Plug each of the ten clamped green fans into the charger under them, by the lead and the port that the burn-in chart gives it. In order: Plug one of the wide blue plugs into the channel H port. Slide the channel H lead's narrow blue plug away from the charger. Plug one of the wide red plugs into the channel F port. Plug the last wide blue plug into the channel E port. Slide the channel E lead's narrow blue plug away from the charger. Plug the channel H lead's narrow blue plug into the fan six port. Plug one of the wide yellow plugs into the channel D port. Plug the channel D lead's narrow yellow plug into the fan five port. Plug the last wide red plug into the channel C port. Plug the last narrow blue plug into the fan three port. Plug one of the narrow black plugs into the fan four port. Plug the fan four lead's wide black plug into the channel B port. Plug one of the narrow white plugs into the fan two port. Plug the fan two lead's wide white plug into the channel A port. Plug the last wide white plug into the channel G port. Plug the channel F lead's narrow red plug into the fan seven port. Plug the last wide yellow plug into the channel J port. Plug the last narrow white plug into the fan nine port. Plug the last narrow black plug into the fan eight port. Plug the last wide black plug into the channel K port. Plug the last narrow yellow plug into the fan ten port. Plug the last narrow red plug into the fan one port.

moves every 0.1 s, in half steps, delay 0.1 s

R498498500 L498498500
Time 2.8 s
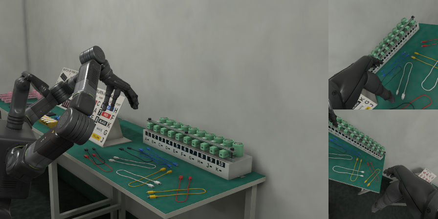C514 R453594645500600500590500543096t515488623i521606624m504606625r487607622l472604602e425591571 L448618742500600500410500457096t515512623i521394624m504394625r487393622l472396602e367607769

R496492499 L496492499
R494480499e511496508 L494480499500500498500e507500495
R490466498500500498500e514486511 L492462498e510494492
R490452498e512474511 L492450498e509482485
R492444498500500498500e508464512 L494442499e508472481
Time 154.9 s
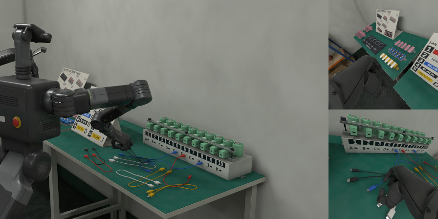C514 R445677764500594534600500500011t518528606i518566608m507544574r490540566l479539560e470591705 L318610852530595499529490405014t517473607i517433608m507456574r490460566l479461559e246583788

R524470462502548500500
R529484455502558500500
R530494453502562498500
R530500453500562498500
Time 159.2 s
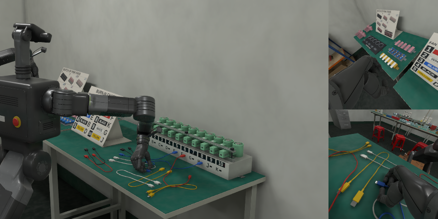C514 R478691718533592478445500416006t518532606i518562608m507544574r490540566l479539560e475606689 L318610852530595499529490405014t517473607i517433608m507456574r490460566l479461559e246583788

Rt500502500i501495500
Ri501495500
Rt500499500i500499500
Rt500502499i500497498m500500499r500500499l500501499
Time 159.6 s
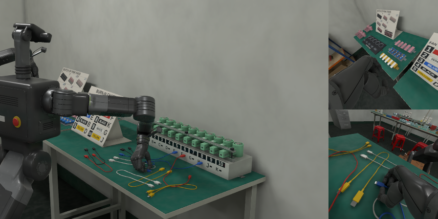C514 R478691718533592478445500416003t518533606i519557608m507544574r490540566l479539560e475606689 L318610852530595499529490405014t517473607i517433608m507456574r490460566l479461559e246583788

Rt500505498i500495497m500500497r500500497l501500497
Rt501506498i501494497
Rt500506498i501493497m500500497r500500497l501500497
Rt500506497m500500497r500500497l501500497
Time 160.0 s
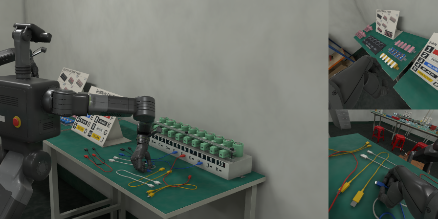C514 R478691718533592478445500416002t518534606i518557607m507544571r490540563l479539557e475606689 L318610852530595499529490405014t517473607i517433608m507456574r490460566l479461559e246583788

Rm500500497
Rm500500497r500500497l500500498
hold
Rt500506497m500500497r500501497l500500498
R500498498
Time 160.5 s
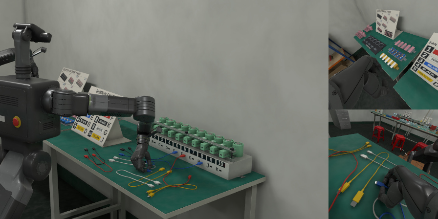C514 R478691718533592478445500416002t518534606i518557608m507544567r490540560l479539554e475606689 L318610852530595499529490405014t517473607i517433608m507456574r490460566l479461559e246583788

R500492498m500500497l500501498
R500484498m500501498r499501498
R500474498t500504498i501494497
R500464498t500502499i501496498r499502499l500501500
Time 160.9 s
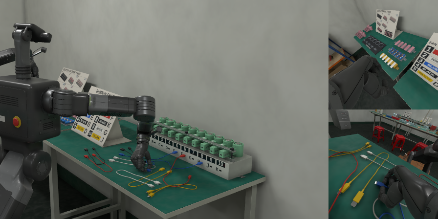C514 R478690718533592478445500416002t518534606i518557608m507544564r490541557l479540552e475606688 L318610852530595499529490405014t517473607i517433608m507456574r490460566l479461559e246583788

R500456498m500500501r500501501
R500456500m500500502l500501501
R498466500
R500480498
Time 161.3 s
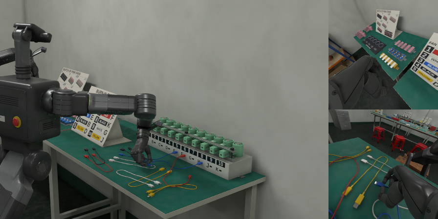C514 R478683718534592478445500416002t518534606i519557608m507545564r490542557l478541552e476602686 L318610852530595499529490405014t517473607i517433608m507456574r490460566l479461559e246583788

R500492498
hold
hold
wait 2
R498500500
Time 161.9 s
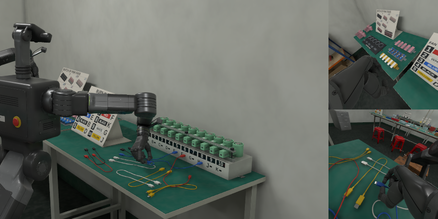C514 R478680718533592478445500416002t518534606i519557608m507545565r490542558l478541553e476601685 L318610852530595499529490405014t517473607i517433608m507456574r490460566l479461559e246583788

hold
hold
hold
R502476498500498500500
R508454502500492500500
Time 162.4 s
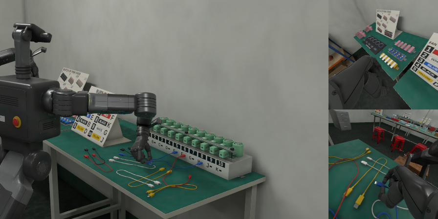C514 R478680718533592478445500416002t518534606i519557608m507545565r490542558l478541553e476601686 L318610852530595499529490405014t517473607i517433608m507456574r490460566l479461559e246583788

R528444516498472500500
R546452527498454498500
R558464538498440498500
R562472539498438498500r500500501
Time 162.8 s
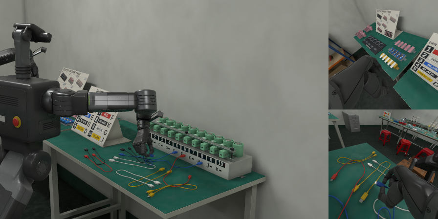C514 R482672721537591483459500409002t518534606i519557608m507545565r490542558l478541553e477597686 L318610852530595499529490405014t517473607i517433608m507456574r490460566l479461559e246583788

R562478537498438498500t500503498i501495497r500501500e498476512
R562478537498436498500t500504498i501494497m500500499r500501499l500500499
R562478539501436496500t500505498m500500498r500501498
R562480539501436496500i501493496
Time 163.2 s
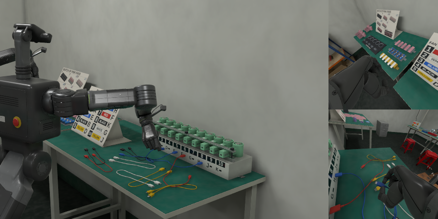C514 R495667730542591499500499400002t518534606i519557608m507545565r490543558l478541552e476593687 L318610852530595499529490405014t517473607i517433608m507456574r490460566l479461559e246583788

R564482537501438496500t500506497i501492496
R564484537500440498500
R560488536500446498500
R555492533500454498500t501506497l500501499
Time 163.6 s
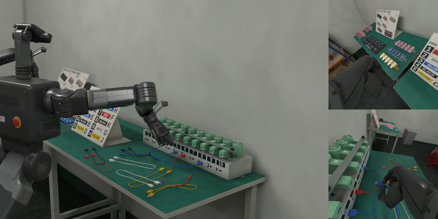C514 R507664738540590516541498409002t517534606i518557608m507545563r490543556l478541552e477590684 L318610852530595499529490405014t517473607i517433608m507456574r490460566l479461559e246583788

R544500527500470498500
R535506521502482498500
R525510517502490498500t500505498i501493496m500500499e501516506
R516508511t500503499i501495497e501520504
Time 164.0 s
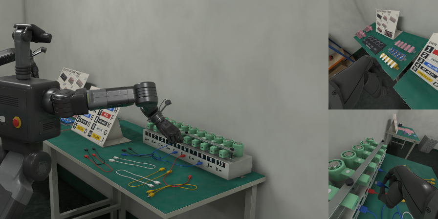C514 R516664744536590525561498420002t518534606i518557608m507545563r490543556l478542551e477589682 L318610852530595499529490405014t517473607i517433608m507456574r490460566l479461559e246583788

Rt500502499i501496498m500500501l501499501
R502500498m500500502r500499501l501499502
Rm500500503r500499502
hold
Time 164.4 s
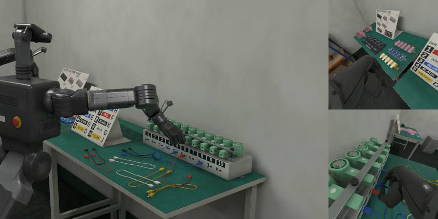C514 R518665746536590526562498422002t518534606i519557608m507545564r490543557l478541551e477592683 L318610852530595499529490405014t517473607i517433608m507456574r490460566l479461559e246583788

hold
R504498503495502503500
R507498505491502504500
R507498505493500505500
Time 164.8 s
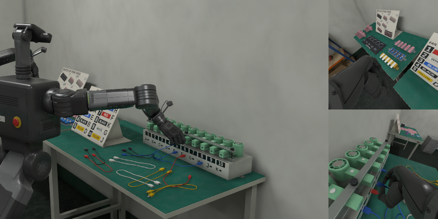C514 R518665746535590525562498421002t518534606i519557608m507545566r490542558l478541553e477592683 L318610852530595499529490405014t517473607i517433608m507456574r490460566l479461559e246583788

R506498503
R504498501
R504498501
hold
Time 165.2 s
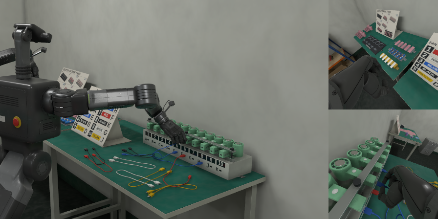C514 R519665747533592522562496422002t518534606i519557608m507545566r490542558l478541553e477592685 L318610852530595499529490405014t517473607i517433608m507456574r490460566l479461559e246583788

hold
hold
Rt501503499i501495497
Rt501504498m500500499r500500499l500500499
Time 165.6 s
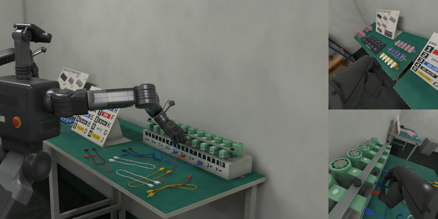C514 R519665747533592522562496422002t517534606i519557608m507545566r490542558l478541553e476592686 L318610852530595499529490405014t517473607i517433608m507456574r490460566l479461559e246583788

Ri501494496m500500498r500501498
Rt501509496i502490494r500500499
Rt502514493i503486491
R502500500t501513493r500500499
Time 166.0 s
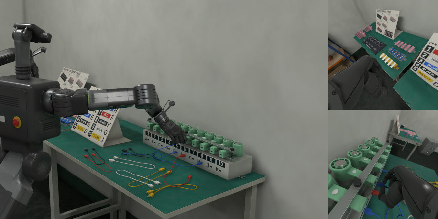C514 R519665747533592522562496422002t518534606i519557608m507545564r490543557l478541552e476592686 L318610852530595499529490405014t517473607i517433608m507456574r490460566l479461559e246583788

Rt502515492i503485490
R504500501500502500500t502513493i503486491m500500499l500501499
R506498503t502515492i503485490
R507498504500504500500
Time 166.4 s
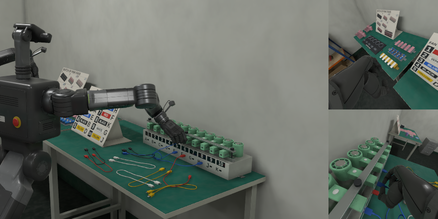C514 R520665747534592522562496421002t517534606i518557608m507545564r490543556l478541551e476592686 L318610852530595499529490405014t517473607i517433608m507456574r490460566l479461559e246583788

R507498505500504500500
R507500505
hold
hold
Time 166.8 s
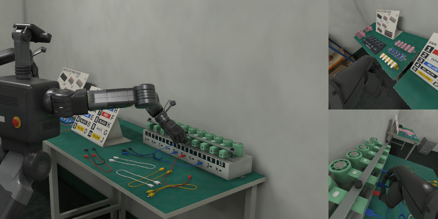C514 R520665748534592521560496420001t516534606i520557608m507545563r490543556l478542551e476592687 L318610852530595499529490405014t517473607i517433608m507456574r490460566l479461559e246583788

hold
hold
Rt505519489i503480486
R503498507500502500500t506520488i504479484
Rt505522487i504478484
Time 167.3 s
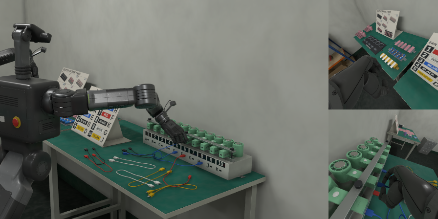C514 R520665748534592521560496420001t516534606i519557608m507545563r490543556l478542551e476592687 L318610852530595499529490405014t517473607i517433608m507456574r490460566l479461559e246583788

Rt506522487
R507500505500502500500
R509500508
R511498508500504500500
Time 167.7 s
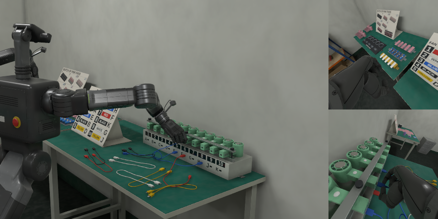C514 R520665748534592521559496419001t515534606i519557608m507545563r490543556l478542551e476592688 L318610852530595499529490405014t517473607i517433608m507456574r490460566l479461559e246583788

R513498509500506500500
R512498511
R514498511502504500500
R514498511502504500500
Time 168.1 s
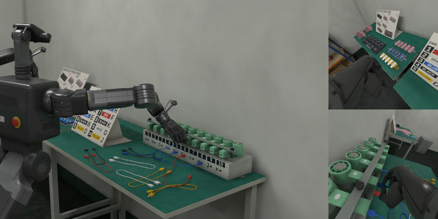C514 R521665748535592519556496417001t515535606i518557609m507545563r490543556l478542551e476593690 L318610852530595499529490405014t517473607i517433608m507456574r490460566l479461559e246583788

R514498511502506500500
R510498510500512500500
R508498510500514500500
R509500506500500500500
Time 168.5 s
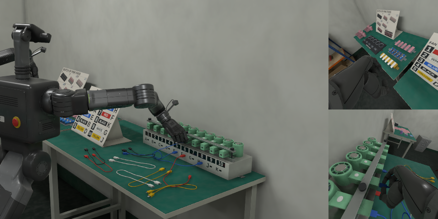C514 R522665749535592518553497415001t514535606i518557609m507545563r490543556l478542551e475593692 L318610852530595499529490405014t517473607i517433608m507456574r490460566l479461559e246583788

R510500502500482500500
R509500498500480500500
hold
hold
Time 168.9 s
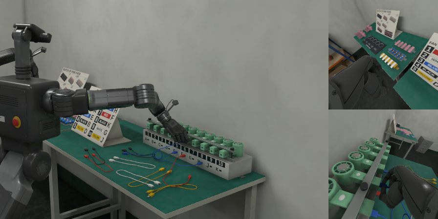C514 R522665750534592520557496418001t515534606i519557609m507545563r490543556l478542551e475593691 L318610852530595499529490405014t517473607i517433608m507456574r490460566l479461559e246583788

hold
R502498500t506518490i504483488
R498498498t502506497i501493496
R496498497t500499500i500501500
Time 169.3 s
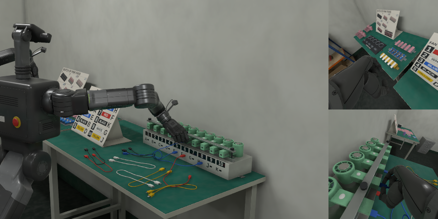C514 R522665750534592520558496419002t515534606i518557609m507545563r490543556l478542551e475593690 L318610852530595499529490405014t517473607i517433608m507456574r490460566l479461559e246583788

Rt499498500
R491498492499498504500t499498500i500502500
R484498487500496508500t500497500i500503500
R479498484500492510500t500494501i499507500m500500502r500499502l500499501
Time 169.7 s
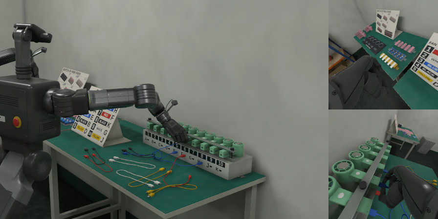C514 R521665749533592520559497419005t515532606i518559609m507545563r490543556l478542551e476593690 L318610852530595499529490405014t517473607i517433608m507456574r490460566l479461559e246583788

R479500484500492510500t501495500i499507499m500499506r500497503
R486500489t501498500i499504499r500498506l500499504
R493500493t502501499m499500506r500499504l501497505
R498498498m499500506r500500503l501498506
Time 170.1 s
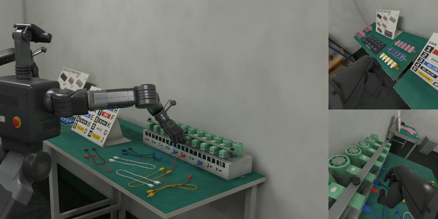C514 R518665747527594521562500421012t516527607i517565608m507544568r490540560l478541553e477592685 L318610852530595499529490405014t517473607i517433608m507456574r490460566l479461559e246583788

Rt501501500r500500502l501499504
Rr500500502l500501503
R497488495500498500500r500500502l501500502 L493498493
R490470490m500500501r500500502 L481498482
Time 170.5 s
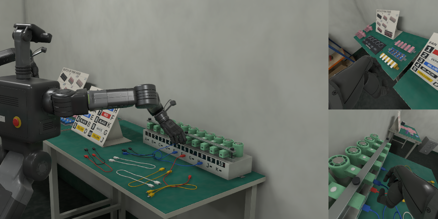C514 R518665747527594521562500421011t517528606i517566608m506543573r490540563l478539559e477592685 L318610852530595499529490405014t517473607i517433608m507456574r490460566l479461559e246583788

R481442484500486502500r500500502 L470498476
R471416480501470504500 L465496471
R469400480501456506500 L472496476
R469398482501448506500e497468412 L485496485
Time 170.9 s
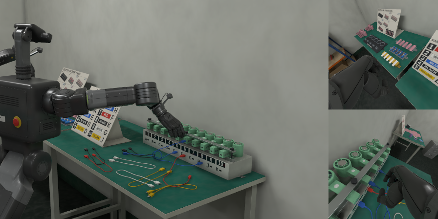C514 R513653744523594525571501430011t517529607i517566608m506543574r490540565l479539560e477588677 L313610848530595499529490405014t517473607i517433608m507456574r490460566l479461559e242586785

R472402486499442506500e493474413
R474406487498442508500
R474408487498442508500
R476406487498442508500
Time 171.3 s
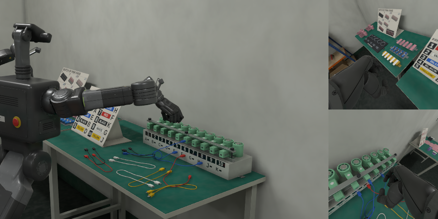C514 R507634742508595530592505461011t517529607i517566608m506543574r490540565l479539560e476583660 L312610847530595499529490405014t517473607i517433608m507456574r490460566l479461559e241587784

R474406489497440506500
R474404489497440506500
R476418489497448506500
R483432493497458506500
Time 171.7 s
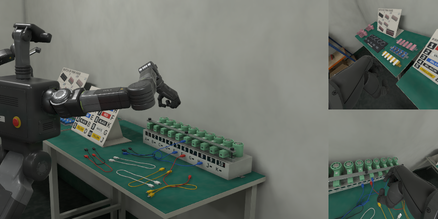C514 R502616739492596528600508499011t517529606i517566608m506543574r490540565l479539560e474583649 L312610847530595499529490405014t517473607i517433608m507456574r490460566l479461559e241587784

R489458496497474504500
R494478499
R498494500500496500500
hold
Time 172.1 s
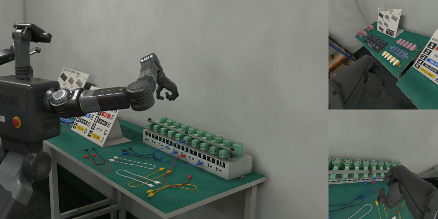C514 R499609738486596525598510515011t517529606i517566608m506543574r490540565l479539560e473583646 L312610847530595499529490405014t517473607i517433608m507456574r490460566l479461559e241587784

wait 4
R502500500
hold
hold
hold
